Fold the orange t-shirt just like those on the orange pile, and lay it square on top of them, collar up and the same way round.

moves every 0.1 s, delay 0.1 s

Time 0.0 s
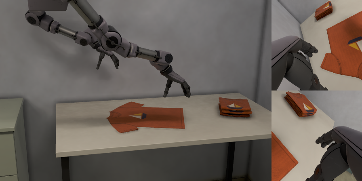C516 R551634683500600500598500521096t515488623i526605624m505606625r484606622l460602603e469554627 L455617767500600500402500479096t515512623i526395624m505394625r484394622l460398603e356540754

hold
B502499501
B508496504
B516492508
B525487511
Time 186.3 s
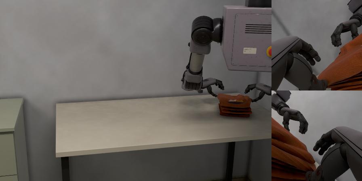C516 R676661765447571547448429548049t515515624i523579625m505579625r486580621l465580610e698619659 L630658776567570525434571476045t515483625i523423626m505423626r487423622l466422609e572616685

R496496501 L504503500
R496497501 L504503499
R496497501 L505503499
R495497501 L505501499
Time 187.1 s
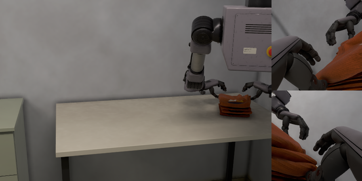C516 R672658766447571547448429548049t515514624i523579625m505579625r486580621l465580610e696620658 L633659776567570525434571476045t515483625i523423626m505423626r487423622l466422609e575615686

R496499501 L505500499
R496499502 L504499499
R496500502 L504499499
R497500501 L504498500
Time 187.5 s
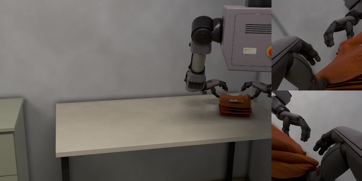C516 R670658767447571547448429548050t515514624i523579625m505579625r486580621l465580610e694620659 L635659775567570525434571476045t515483625i523423626m505423626r487423622l466422609e576616685

R497500501 L504498500
hold
R499500500
hold
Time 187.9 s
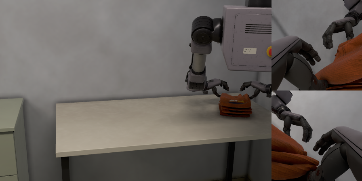C516 R669658767447571547448429548050t515514624i523579625m505579625r486580621l465580610e693620659 L637658775567570525434571476045t515484625i523423626m505423626r487423622l466422609e577616685

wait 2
R503502500 L497502501
R507504499501499499500 L493504502
R510505498 L489504502
R512505498 L487503501499499500500
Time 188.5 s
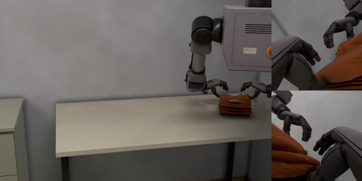C516 R670659767447571547447429547048t515515624i523579625m505579625r486580621l465580610e694619659 L636659776567570525434571476045t515483625i523423626m505423626r487423622l466422609e576615686

R514505497 L485501501
R518505496t499495500 L483500501
R516505495t498493501 L483499500
R513504494499500499500 L484498499500501501500
